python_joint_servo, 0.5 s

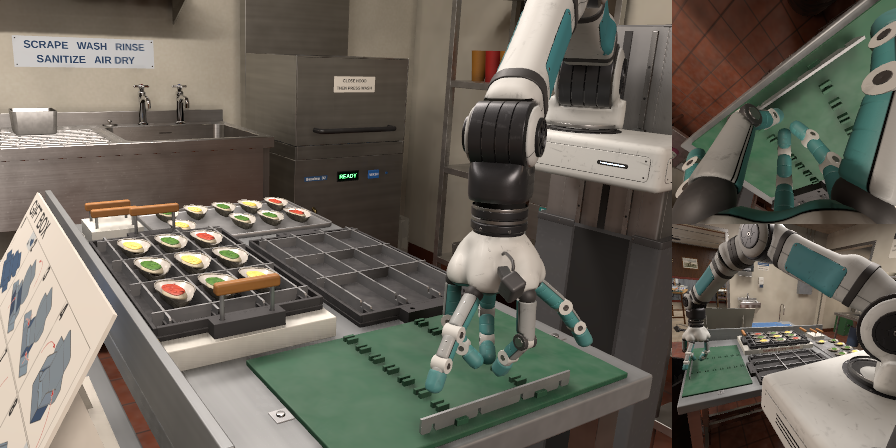R joints -25 58 67 3 53 120, 672 302 46, 0 5 -100, -12 -99 -5, 15, tips 0 -14 147, 111 -36 129, 9 13 146, -9 13 147, -111 -36 130. Torso joints 769. Base. Camera 1217 712 377, -59 -76 -26, -80 60 3
arm.servo_j([-0.439, 1.017, 1.169, 0.057, 0.934, 2.093])
arm.gripper.move(0.015)
arm.move_thumb(0.000, -0.014, 0.147)
arm.move_index(0.111, -0.036, 0.129)
arm.move_middle(0.009, 0.013, 0.146)
arm.move_ring(-0.009, 0.013, 0.147)
arm.move_little(-0.111, -0.036, 0.130)
torso.move(0.769)
base.move(0.000, 0.000, 0.000)

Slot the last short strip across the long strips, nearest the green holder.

arm.servo_j([-0.469, 1.090, 1.045, 0.053, 0.974, 2.127])
arm.move_index(0.112, -0.037, 0.129)
arm.move_middle(0.009, 0.012, 0.146)
arm.move_ring(-0.009, 0.014, 0.147)
arm.move_little(-0.112, -0.036, 0.129)
